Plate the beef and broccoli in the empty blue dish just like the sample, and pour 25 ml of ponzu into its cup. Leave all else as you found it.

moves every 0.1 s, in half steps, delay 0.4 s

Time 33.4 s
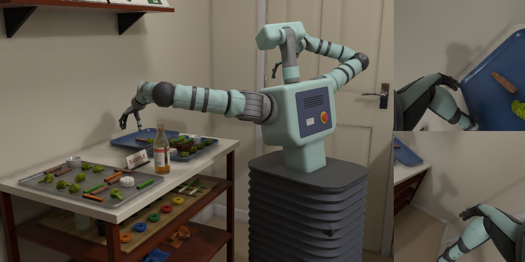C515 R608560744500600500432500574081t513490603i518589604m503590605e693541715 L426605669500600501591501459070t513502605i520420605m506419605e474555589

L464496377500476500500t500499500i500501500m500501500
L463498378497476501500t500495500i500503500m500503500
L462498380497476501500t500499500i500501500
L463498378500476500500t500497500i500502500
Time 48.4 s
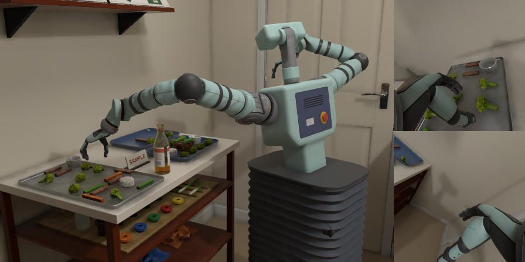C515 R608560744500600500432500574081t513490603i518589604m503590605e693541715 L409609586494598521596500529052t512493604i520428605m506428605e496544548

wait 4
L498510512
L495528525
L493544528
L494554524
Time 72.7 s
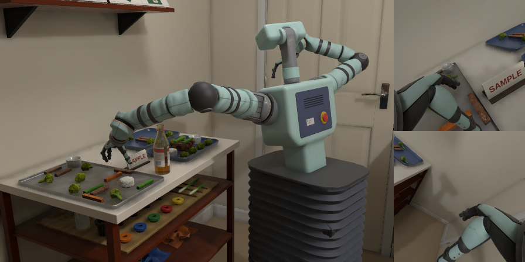C515 R608560744500600500432500574081t513490603i518589604m503590605e693541715 L429615587516593532589500455080t512510603i520412605m506410605e507549537

L503508499
L503500499
hold
Lt500498501i500503501m500504501
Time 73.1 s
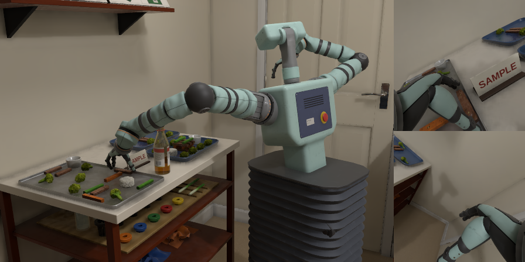C515 R608560744500600500432500574081t513490603i518589604m503590605e693541715 L431624591516593532589500455080t512510603i520412605m506410605e504550539

Lt500492501i500508500m500509500
Lt500489501i500512500m500513500
Lt500489501i500510500m499513501
Lt500498501i500499500m499500501
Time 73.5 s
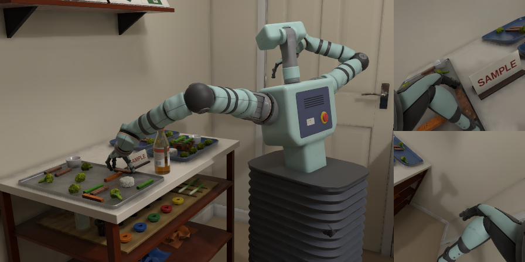C515 R608560744500600500432500574081t513490603i518589604m503590605e693541715 L431625591516593532589501455080t512510603i520412605m506410605e504551539

Li500500501m499498501
Li500502501
Lt500497501i500506501m499501500
hold
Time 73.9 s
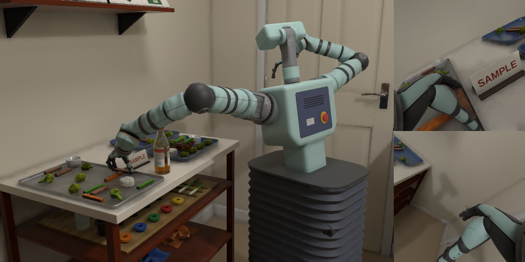C515 R608560744500600500432500574081t513490603i518589604m503590605e693541715 L431625591516593532589501455071t512504605i520420605m506419605e503551539

Li500504500
Lt501495501
L502496497i499503500
L502474497
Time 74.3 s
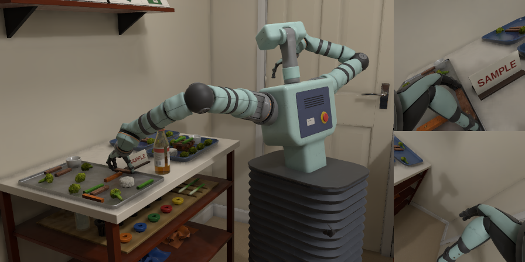C515 R608560744500600500432500574081t513490603i518589604m503590605e693541716 L431625591515593532589501455072t512505605i520421606m506418605e504551539

L502446501
L507414513t500498500m500502500
L510396531
L517424569501502498500
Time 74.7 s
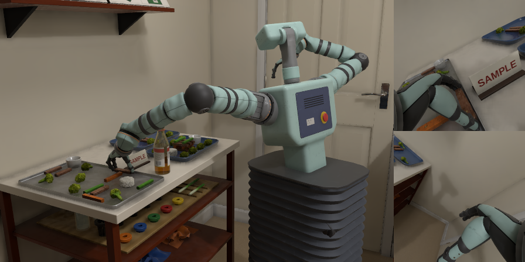C515 R608560744500600500432500574081t513490603i518589604m503590605e693541715 L431624591516593532589500455071t513503605i520420605m506419605e504550539

L520464607501504498500
L517488626500506500500t500496500m500502500
L513496629502506501500
L513496629502504501500
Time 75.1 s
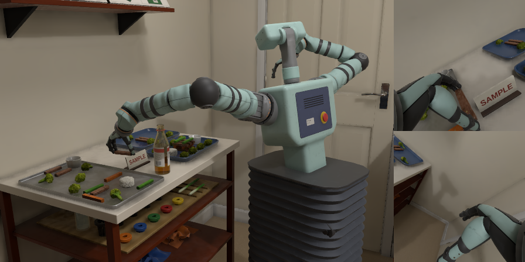C515 R608560744500600500432500574081t513490603i518589604m503590605e693541715 L433606596516593532589500455071t513504605i519421605m505420605e508546537

L511496628502504501500t500495501i500504500
L511496628503504499500
L510496629503504499500
L508496628502504501500e442520587
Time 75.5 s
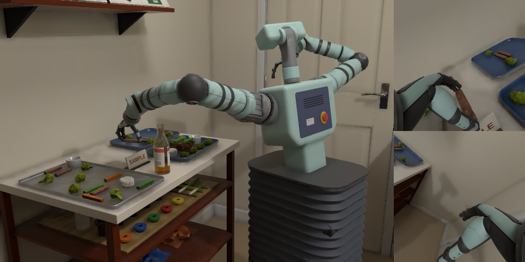C515 R608560744500600500432500574081t513490603i518589604m503590605e693541716 L436604624518593531587500451070t512504604i519421605m505421605e499544545

L508496628502504501500
L508494628502504501500
L509496627500504500500
L509498627499504502500
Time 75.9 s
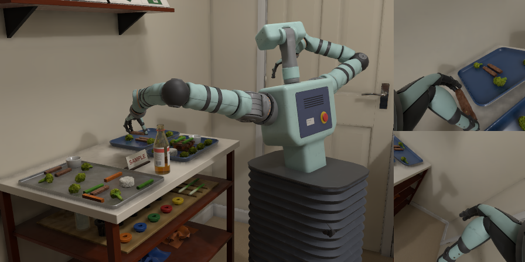C515 R608560744500600500432500574081t513490603i518589604m503590605e693541715 L438604653519593531586499448070t512504604i520421605m505421605e485549560

L509502624501504503500
L507516611
L506530592
L504538555502500501500
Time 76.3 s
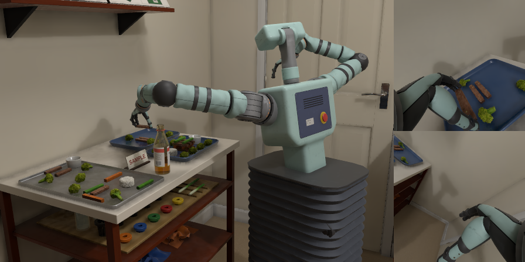C515 R608560744500600500432500574081t513490603i518589604m503590605e693541715 L440604682521593530584499445070t512504604i520421605m505421605e475553583

L502536522e502518529
L499520502e502506513
hold
L500498496
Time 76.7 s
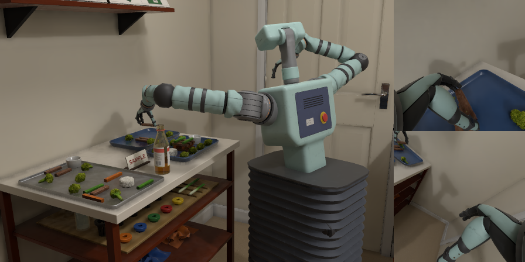C515 R608560745500600500432500574081t513490603i518589604m503590605e693541715 L442609705521593529583499444070t512504604i520421605m505421605e473559606

hold
hold
hold
L500496496
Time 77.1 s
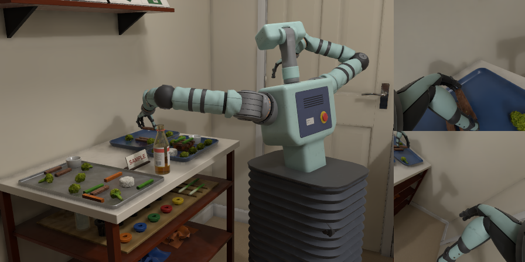C515 R608560744500600500432500574081t513490603i518589604m503590605e693541715 L442613707520593530583500444070t512504604i520421605m505421605e473561610

hold
L500498496
hold
hold
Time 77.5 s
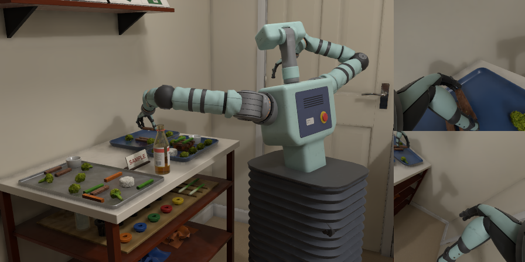C515 R608560744500600500432500574081t513490603i518589604m503590605e693541715 L441613707520593530583500444070t512504604i520421605m505421605e473561610

hold
hold
hold
hold
L504504497
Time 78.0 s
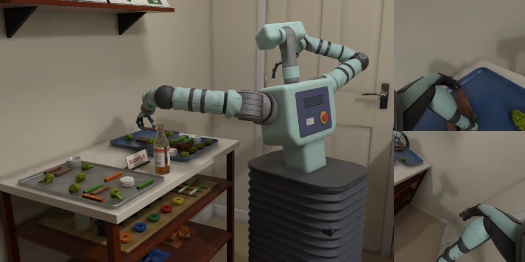C515 R608560744500600500432500574081t513490603i518589604m503590605e693541715 L441613706520593530583500444070t512504604i520421605m505421605e473561609

L504514497
L501526498
L501532498
L501528498
L502524497
L504516497
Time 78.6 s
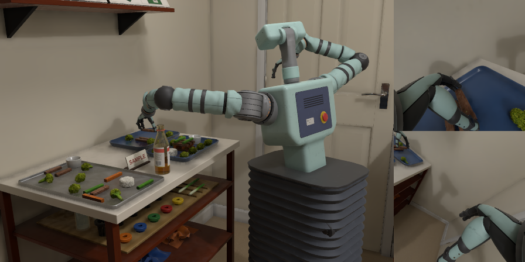C515 R608560744500600500432500574081t513490603i518589604m503590605e693541715 L441616706520593530583500444070t512504604i520421605m505421605e473562609

L501510498t500497501
L501504498t500499500i500501500m500501500
Lt500501500i500499500m500499500
Lt500501500i500498500m500498500
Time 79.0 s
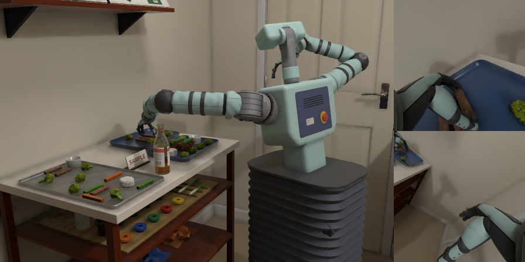C515 R608560744500600500432500574081t513490603i518589604m503590605e693541715 L441623706520593530583500444070t512504604i520421605m505421605e473565610

Lt500502500i500498500m500497500
Lt500502500i500497500m500497500
Lt500502500i500494500m500495500
hold
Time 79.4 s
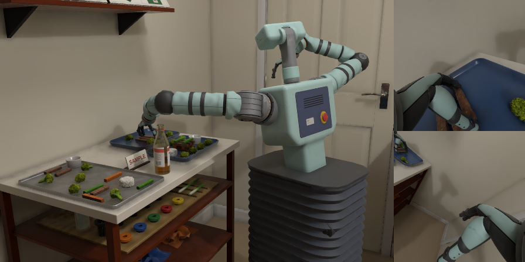C515 R608560744500600500432500574081t513490603i518589604m503590605e693541715 L442624706520593530583500444072t512505604i520420605m505420605e473566610

Lt501500500i500498500
hold
Lt500501500i500499500m500498500
L502496497t500501500
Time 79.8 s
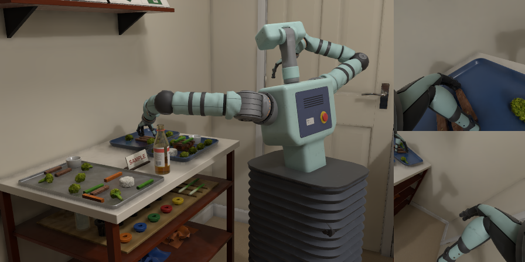C515 R608560744500600500432500574081t513490603i518589604m503590605e693541715 L442624706520593530583500444080t512508604i520415605m505416605e473566610

hold
L504498497
L504498497
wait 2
L501472498
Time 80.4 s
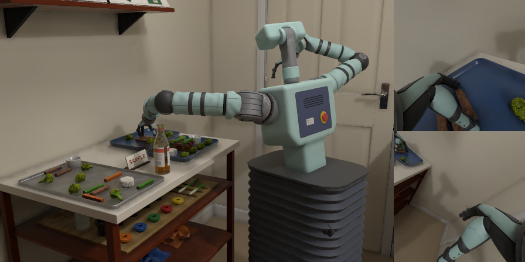C515 R608560744500600500432500574081t513490603i518589604m503590605e693541715 L442624706520593530583500444080t513508604i520412605m505413605e473566610

L499446493
L500428468500496500500
L497420436497492501500
L494436405496482503500
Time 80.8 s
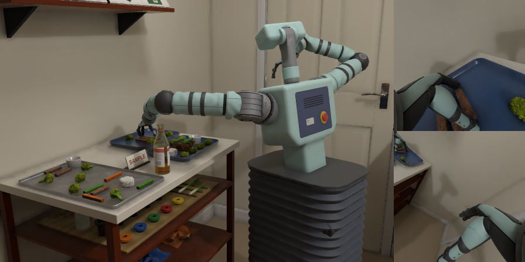C515 R608560744500600500432500574081t513490603i518589604m503590605e693541715 L442623706520593530583500444080t513508604i520413605m505413605e473566610

L492460383495474502500t500496501i500503501m500503500
L490480375493468501500t500490500i500508500m500508500
L490492375492464502500t500487500i500511500m500512500
L490496375490462501500t500489500i500509499m500512500
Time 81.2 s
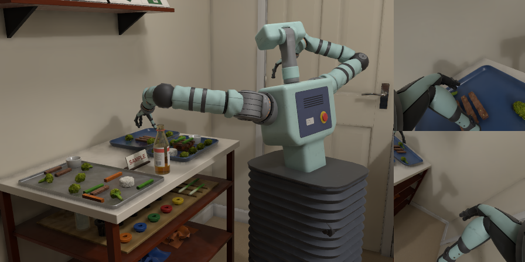C515 R608560744500600500432500574081t513490603i518589604m503590605e693541715 L441608697518594530585500448080t513508604i520413605m505413605e473558602

L491498373490462501500t500489500i500510500m500512500
L491500373490462501500t500488500i500512500m500512500
L491498373489462499500t500489500i500512500m500512500
L491498373489462499500t500492500i500510500m500505500
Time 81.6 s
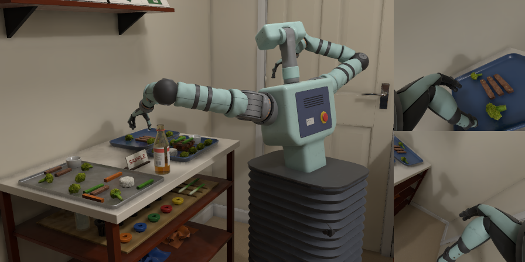C515 R608560744500600500432500574081t513490603i518589604m503590605e693541715 L438605670508595529596501471062t513497605i520423605m505422605e476552581

L491498373489460499500t500497500i500505500m500505500
L491498373489460499500t500501500i500501500m500501500
L490500375490462497500t500497499i500502499m500504499
L490500375490462497500t500498500i500501500m500501500
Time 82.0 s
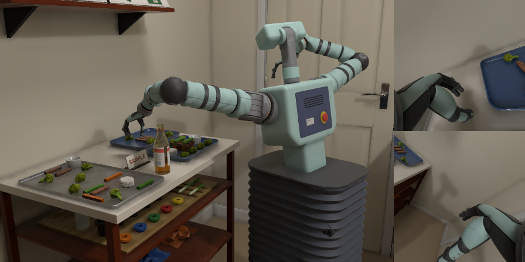C515 R608560744500600500432500574081t513490603i518589604m503590605e693541715 L435605642500597524600500500035t513485605i520436605m505437605e483548564

L489498372490460497500t500497500i500502500m500501500e539502460
L489498372490460497500t500496500i500502500m500502500
L490498375491462495500t500501500i500499500m500501500
L488498374491462495500t500501500i500499500m500499500
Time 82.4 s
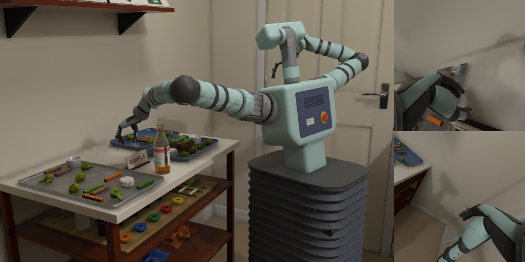C515 R608560744500600500432500574081t513490603i518589604m503590605e693541715 L432605614495598517596499529029t513482604i520440605m505440605e493546551

L490498375491462495500m500499500
L490498375492462493500
L488498374492462493500
L488498374494464494500e508504493
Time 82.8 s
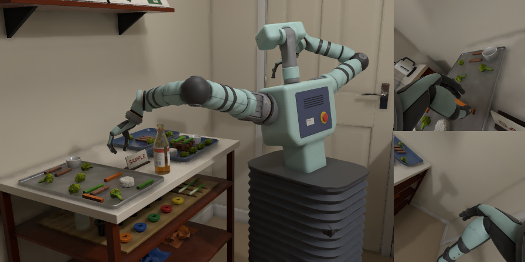C515 R608560744500600500432500574081t513490603i518589604m503590605e693541715 L430605586495599509583499555026t513480604i520441605m505441605e501546542

L489498377494468494500e506506494
L492502388495476497500e504502497
L492508404497486498500e504502497
L496516434498494499500
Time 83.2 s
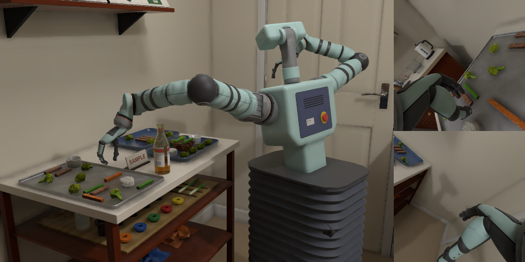C515 R608560744500600500432500574081t513490603i518589604m503590605e693541715 L427605558498600503564499577027t513481605i520441605m505440605e506544539

L500522463
L500514484497498501500
hold
hold
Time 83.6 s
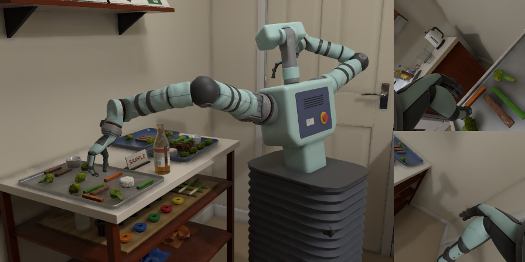C515 R608560744500600500432500574081t513490603i518589604m503590605e693541716 L424607536501600501551499586027t513481605i520441605m505440605e508545538

hold
hold
hold
L503498502
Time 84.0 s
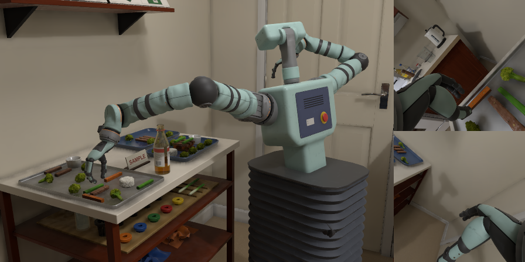C515 R608560744500600500432500574081t513490603i518589604m503590605e693541716 L424610532501600500551500586027t513481605i520441605m505440605e507546539

hold
hold
L503496499
hold
hold
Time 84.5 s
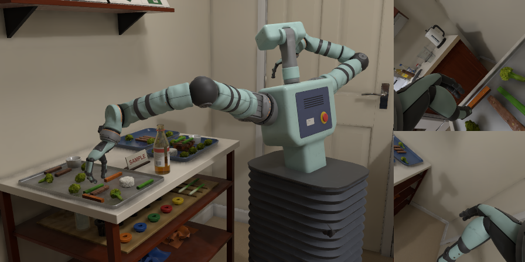C515 R608560744500600500432500574081t513490603i518589604m503590605e693541716 L424610533501600500551500586027t513481605i520441605m505440605e507546538

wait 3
L496506495
L487520490
L478532486
L475540484
L487538495501500503500
L501528507
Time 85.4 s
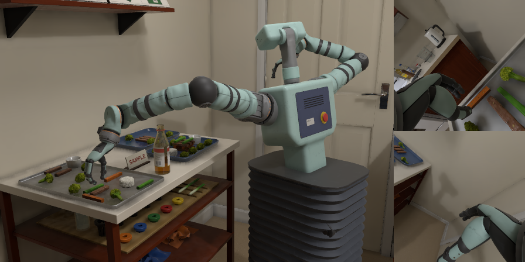C515 R608560744500600500432500574081t513490603i518589604m503590605e693541716 L423612532501600500551500586027t513481605i520441605m505440605e506546539

L509516509
L510510510
L508508511
L506506510
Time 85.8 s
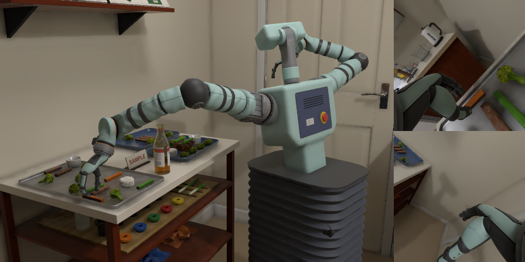C515 R608560744500600500432500574081t513490603i518589604m503590605e693541716 L419621531500600500550500586027t513481605i520441605m505440605e500547543

L505504507
L506504506
L507504504
L505502503
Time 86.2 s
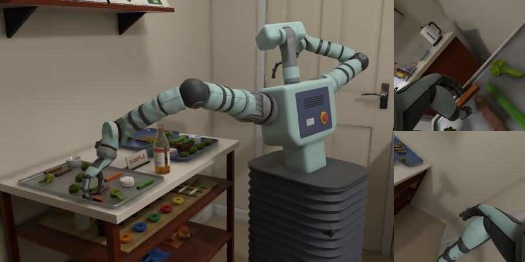C515 R608560744500600500432500574081t513490603i518589604m503590605e693541715 L420624533500600500551500586027t513481605i520441605m505440605e500547543

hold
hold
Lt500497500i500502500m500502500
Lt500495500i500505500m500504500
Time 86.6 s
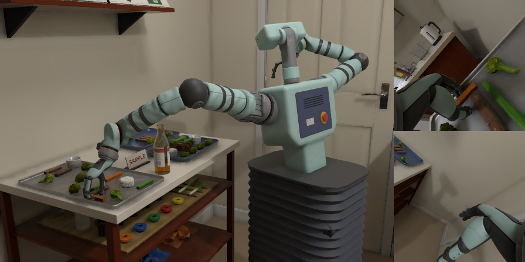C515 R608560744500600500432500574081t513490603i518589604m503590605e693541715 L421625534499600500551500586028t513481605i520441605m505440605e499547544

Lt500495500m500504500
Lt500495500i500505500m500504500
Lt500495500i500505500m500504500
Lt500495500i500505500m500504500
Lt500494500i500505500m500504500
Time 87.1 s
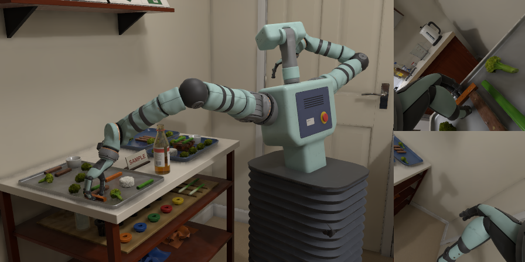C515 R608560744500600500432500574081t513490603i518589604m503590605e693541716 L421625534500600500551500586024t513479605i520442605m505442605e499547544

Lt500494499i500505500m500504500
Li500502500m500504500
Lt500499499i500500499m500505500
Lt500495499i500503499m500501500
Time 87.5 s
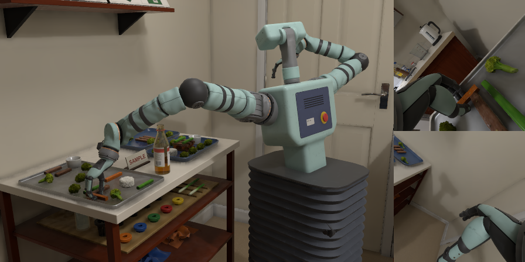C515 R608560744500600500432500574081t513490603i518589604m503590605e693541716 L421625535500600501551500586014t513475605i520449605m505447605e499547544

Lt501493498i499504499m500501499
Lm500500499
hold
hold
